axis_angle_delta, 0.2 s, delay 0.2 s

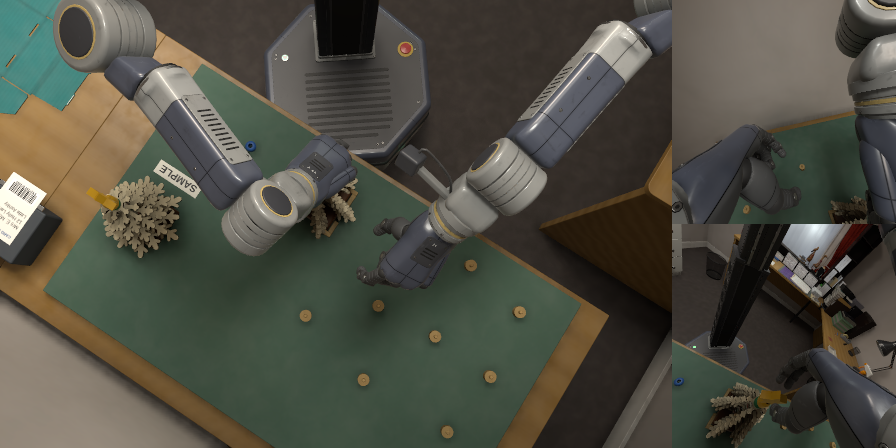R 462 -93 283, 0 0 -100, -73 68 0, 28, tips 15 25 124, 24 69 125, 6 68 125, -10 40 66, -21 40 59. L 590 -24 326, -16 -40 -90, -89 46 -4, 30, tips 15 -16 125, 15 -78 126, 6 -44 74, -10 -40 66, -21 -39 60. Base. Camera 651 -78 1173, -12 1 -99, 7 100 0

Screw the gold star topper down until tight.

right position: -0.1 0.2 -1.6; rotation: 0.00 0.01 1.00 20.5; gripper: 2.1; thumb: 0.0 0.4 0.0; index: -0.1 -0.5 0.0; middle: 0.0 -0.4 0.0; ring: 0.0 0.0 -0.1; little: 0.0 0.0 -0.1
left position: 0.0 0.1 0.0; gripper: 3.0; thumb: 0.0 0.0 0.0; index: 0.0 0.0 0.0; middle: 0.0 0.0 0.0; ring: 0.0 0.0 0.0; little: 0.1 0.0 0.0
base: 0.0 0.0 0.0
